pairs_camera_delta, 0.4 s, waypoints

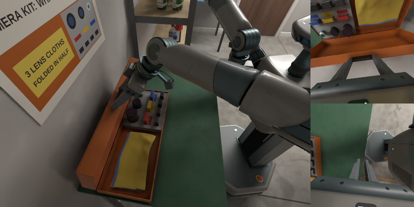R 327 -58 770, 2 65 76, 99 12 -12, 19. L -136 -25 600, -60 43 67, -17 75 -63, 80. Base. Camera 1503, -2 -65 -76

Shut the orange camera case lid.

R: position x=+0 y=+0 z=+0 rotation rx=+0.0 ry=+0.0 rz=+0.0 | L: position x=+33 y=+8 z=+3 rotation rx=+0.1 ry=-1.6 rz=+0.6 grip=-6 | base forward=+0 left=+0 turn_left=+0.0
